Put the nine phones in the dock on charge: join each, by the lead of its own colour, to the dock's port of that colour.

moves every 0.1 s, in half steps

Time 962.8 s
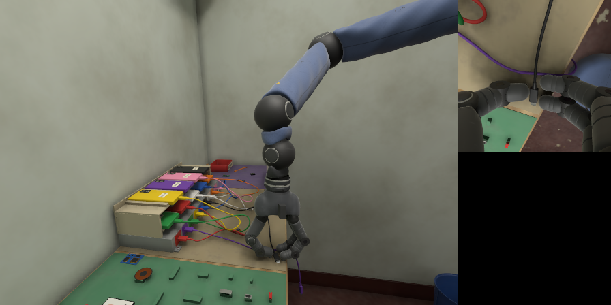C513 R525598376495600492599506509013t500481659i515516659m485517660e585463460

Rt500499500i500503501m500501500
R501500498
Ri500503502
Ri500503502
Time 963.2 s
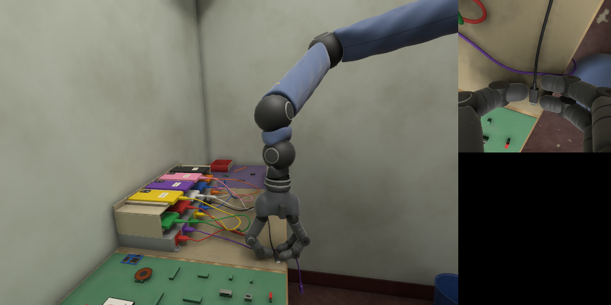C513 R525598376495600492599506509014t500481658i515517659m485518660e585463460

hold
Ri500504502
R502498496
R502500496i500504503
Ri500504503
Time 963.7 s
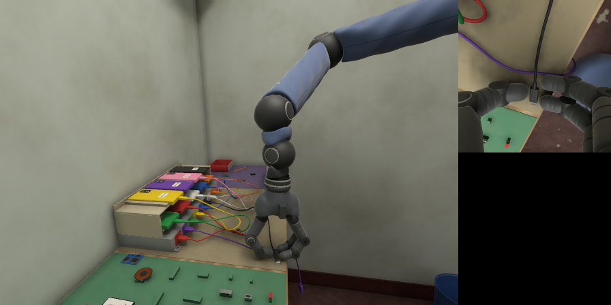C513 R525598376495600492599506509014t500481658i515517659m485518660e585463460

hold
R502502496i500504503
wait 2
Rt500505500i500497501m500495500
Ri500496501
Rm500495500
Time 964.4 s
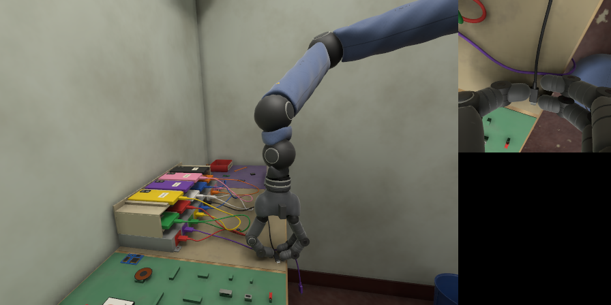C513 R525598376495600492599506509009t500484658i515516659m485515660e585463460

Rt500504500i500496501m500495500
Rt500498500i500496500m500500499
Ri500495500m500500499
hold
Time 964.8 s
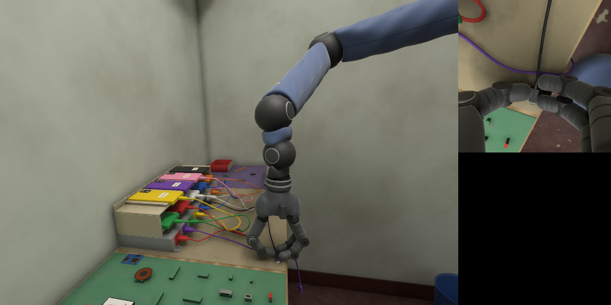C513 R525598376495600492599506508007t500484658i515513659m485514660e585463460

Ri500496501
Ri500496501
Ri500496501
Ri500496501
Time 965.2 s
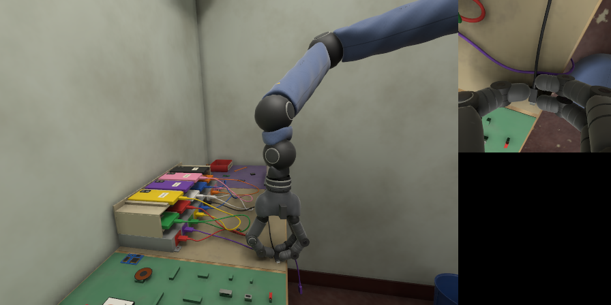C513 R525598376495600492599506508007t500483659i515510660m485514660e585463460

Ri500496500
Ri500495500
hold
Rt500504498i500498499m500498499
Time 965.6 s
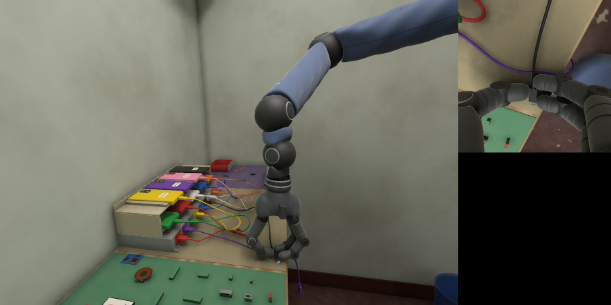C513 R525598376495600492599506508006t500482659i515507660m485514660e585463460

hold
R499492497m500497499
R501476498
R501464498498500499500t500503499e505476509
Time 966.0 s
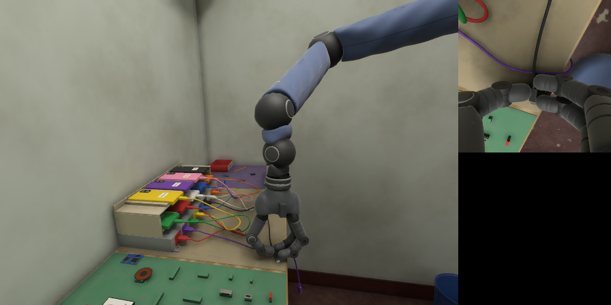C513 R525596376495600492599506508004t500484658i515508659m485513660e586462461

R501460498t500504499
R501468498i500497499m500497499
R502484496
Rt500505498i500495498m500495498
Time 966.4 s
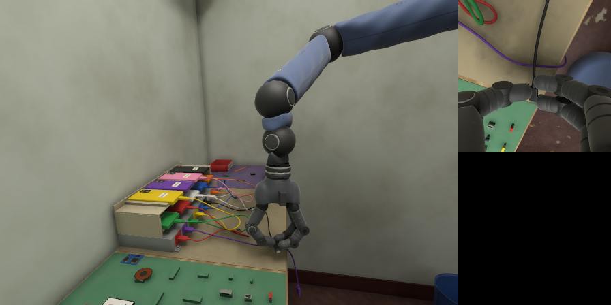C513 R525590376495599491599506508003t500485658i515508660m485513660e586458462

hold
Rt500507496i500495497m500494497
hold
Rt500508496i500494497m500494497
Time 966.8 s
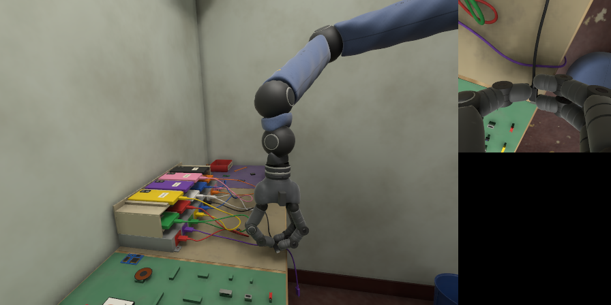C513 R525590375495599491599506508003t500485659i515508660m485512660e586458461

hold
R501498498t500509495i500493496m500493496
R502494501
R503478514500506500500t500510494i500492495m500492496
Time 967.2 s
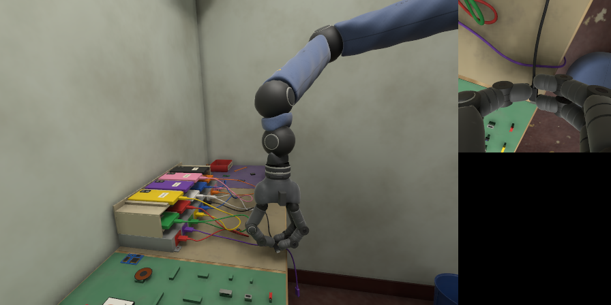C513 R525590376495599491599506508003t500485659i515508661m485513660e586458462

R504458528498512499500
R505440541498518499500
R506428552498522499500t500511493i500491494m500490495
R508428560498528499500
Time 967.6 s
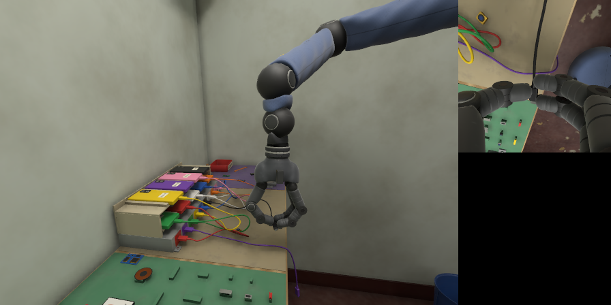C513 R526578385494599490600506495003t500485659i515508661m485513660e594451470

R507432561498532499500
R507434566500534500500t500513493i500489494m500489495e556460543
R507440568500536500500
R505444571500542500500t500514492m500488494
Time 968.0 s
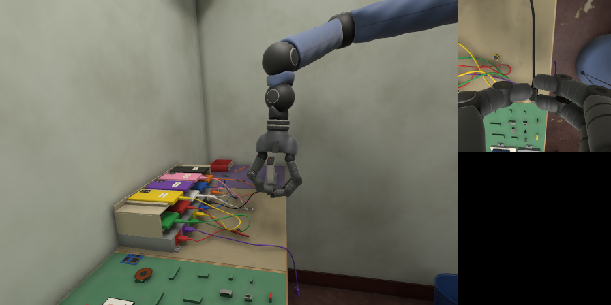C513 R528564400491599491595506469003t500485659i515508661m485512661e607443479

R503448577499546502500t500515491i500488493
R498456579501548503500
R492462583501550503500t500516490i500487492m500486493e546482524
R483470584501554503500
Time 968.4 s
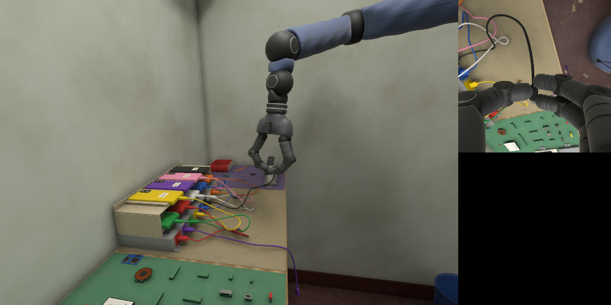C513 R527554419486599495577507437002t500485660i515508661m485512661e620438486

R476478583504554502500t500517489i500486491m500485492
R471484581504554502500
R463492580503556503500t500518488i500485490
R455502577505554504500
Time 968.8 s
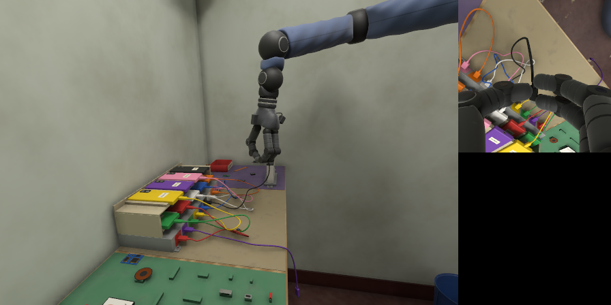C513 R521551438484599502544509411002t500485660i515508661m485512661e624438488

R448510574505550504500t500519487i500484490m500484491e477510488
R441520564506548502500e462512482
R436526556506546502500e452522476
R434530550506540502500t500520486i500483489m500483490e447526471
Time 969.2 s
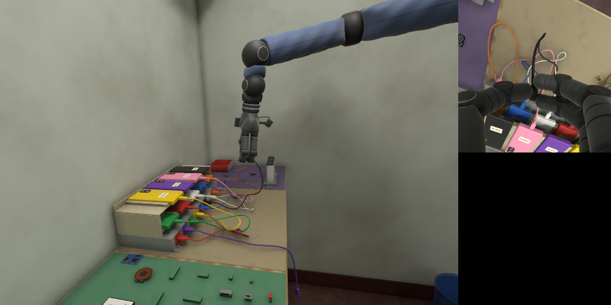C513 R508555454485598510508511401002t500485660i515507662m485512661e616441485

R437534543506534502500e446532469
R439530533505528504500e448528468
R446534525505522504500t500521485i500482488m500482489
R447530519503516503500
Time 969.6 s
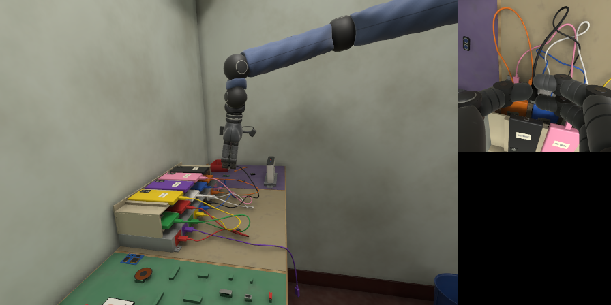C513 R495564463487598515485513402002t500485660i515507662m485512661e605446478

R449524513503510503500
R456520508502506501500
R464512504502502501500
R479502498
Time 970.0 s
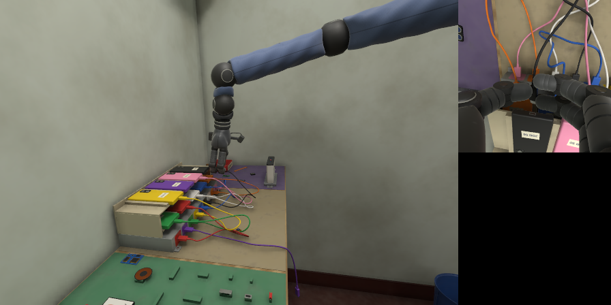C513 R485568466488598516480514403002t500485660i515507662m485512661e597450472

hold
R502496496501500503500
hold
hold
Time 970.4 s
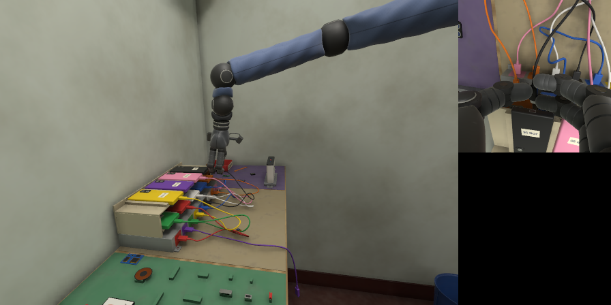C513 R484568466487598517479514403002t500485660i515507662m485512661e597451472

R490500498510498502500
R478500500518498503500
R478498500514498502500
R484496502506500500500
